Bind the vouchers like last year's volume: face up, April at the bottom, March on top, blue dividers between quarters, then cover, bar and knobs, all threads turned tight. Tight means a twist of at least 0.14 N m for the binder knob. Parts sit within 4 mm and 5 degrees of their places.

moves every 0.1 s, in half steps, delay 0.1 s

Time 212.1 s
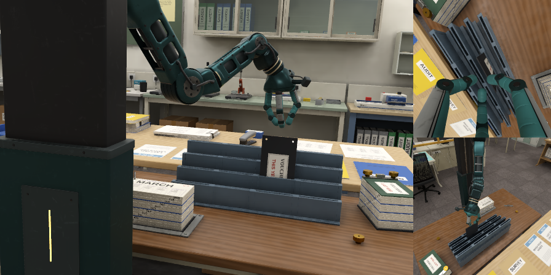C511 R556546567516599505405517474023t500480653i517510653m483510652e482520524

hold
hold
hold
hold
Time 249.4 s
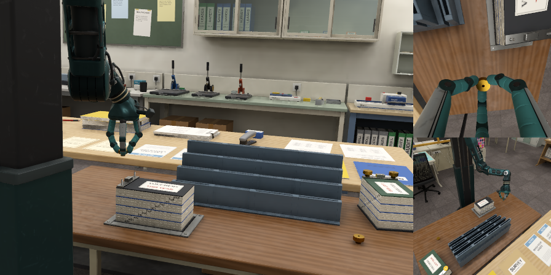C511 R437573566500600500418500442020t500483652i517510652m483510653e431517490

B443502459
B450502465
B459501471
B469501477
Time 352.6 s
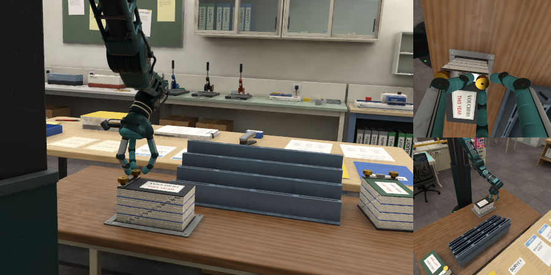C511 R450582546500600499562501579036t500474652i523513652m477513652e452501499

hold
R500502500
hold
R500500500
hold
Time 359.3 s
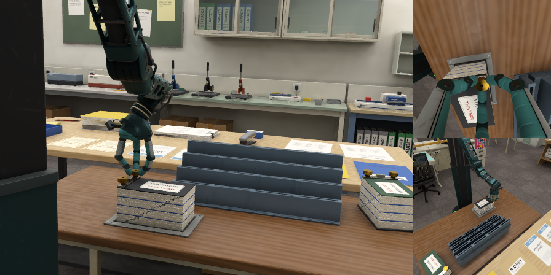C511 R450583547500600499587500550020t500482652i515509652m484510652e454505495

R500500497500604500500i482490490
R500500500502604499500t500516492i481489489m517490490
R500500503502604499500i479488488
R500502500500604500500
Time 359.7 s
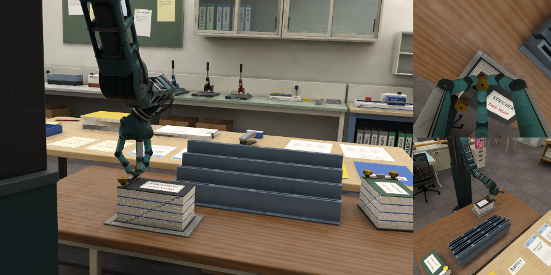C511 R450583546500600499597499477020t500482652i516509652m485509651e453514481

R500500500502604499500
R500500500502604496500
R502500499500604497500
R500500497502596499500
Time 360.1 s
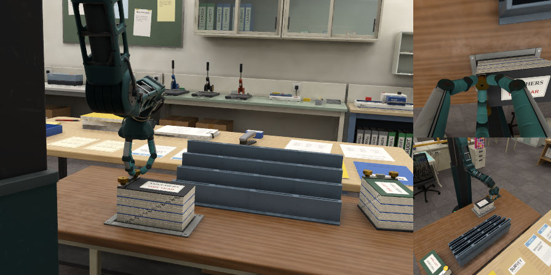C511 R450583546500600498554499416020t500482652i516509652m484509652e449520468

R500500500502560499500
R500500500502524499500i482489490m518489490
Ri481488489
hold
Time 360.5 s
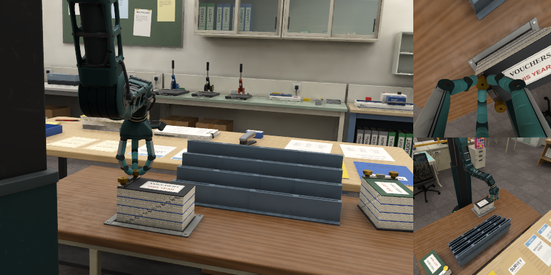C511 R449583546500600499521500402019t500482652i516509652m485509651e447522464

Rt500512494i485490492m513492493
R502500499500504500500t500504498i495497498m505497498
R502500499500508500500t500499500i501500500m499500500
Rt500499500
Rt500499500i501501500m498501500
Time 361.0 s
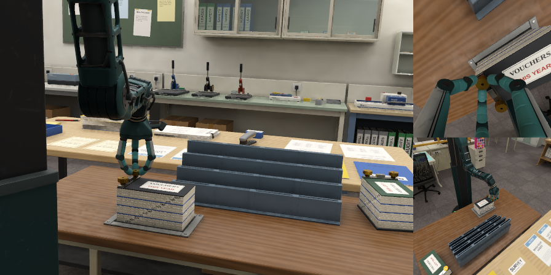C511 R449583546500600500518500402022t500481652i517510653m484509652e447522463

R502498499t500498500i502501500m498501500
R502496499500494500500t500495500i505503500m495503500
R502496499500460500500t500494499m495503500
R500498500500422500500i503502500
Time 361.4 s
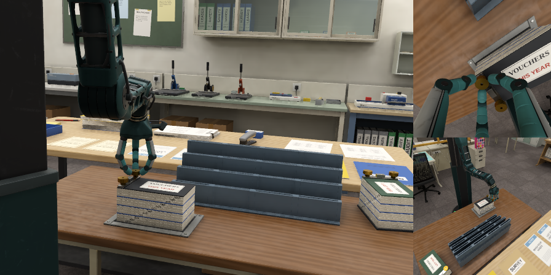C511 R450582546500600499519499402028t500477653i520511653m482511652e447522463

R501500502500404500500t500498500
R500500503498398501500
R500500503500396503500
R501500502500396503500
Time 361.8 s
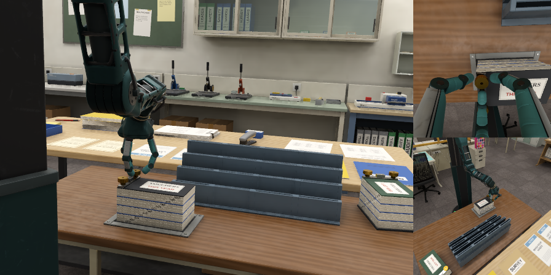C511 R450582546501600499574499433036t500473652i523513653m478513652e450520470

R501500502498396501500
R500498503500396500500
R498498501501396502500
R500500500498398501500
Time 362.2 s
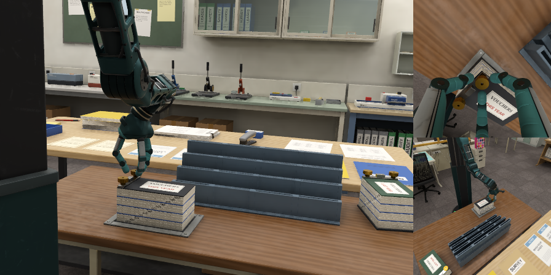C511 R450582546501600500600499504036t500473652i523513653m477513652e454513483

R500500500498398501500
R500498500498402501500
R500498500498434501500
hold
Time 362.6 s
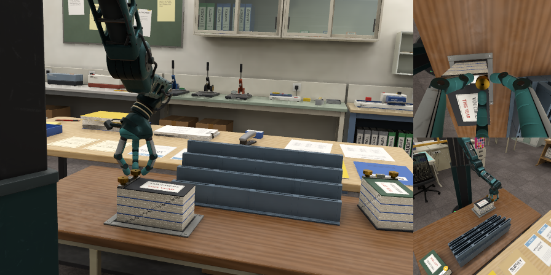C511 R450582546500600500570500571036t500473652i523513653m477513652e453503497

R500500500500496500500
hold
hold
Rt500502500i498499500m501499500
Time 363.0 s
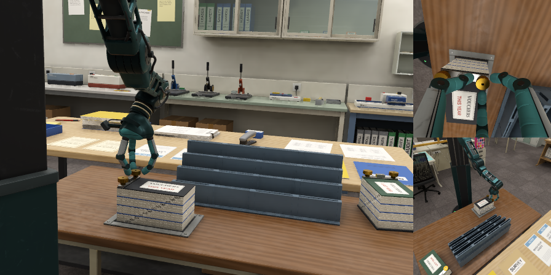C511 R450582546499600499561501579036t500473652i523513653m477513652e453501499

R498504501t500505500i495497500m503498500
Rt500505500
R500504500t500505500i495497500m503498500
Rt500505500i495497500m504498500
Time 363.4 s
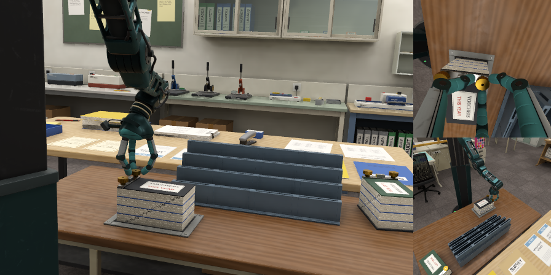C511 R449582546499600499562501579029t500477652i519511653m480512652e453500500

Rt500505500i495497500
Rt500505500i500500499m504498500
R502500499500506500500t500502499i497498498m501500499
R503500500500542497500t500507496i489494494m508495496
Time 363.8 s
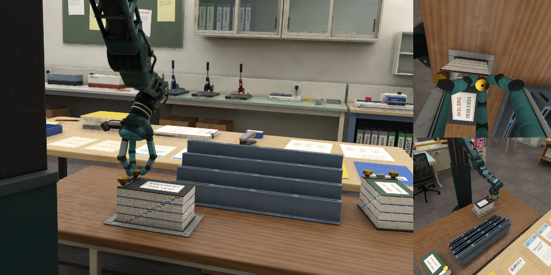C511 R449583546499600499562501579023t500481653i517510654m482510653e453500500

R501500502500580497500t500511494i482490491m514492492
R502500499500600500500t500513494i482490491m514492493
R503500497500604500500t500513494i482490490m517491491
R500500497500604500500t500516492i481489489m518490490
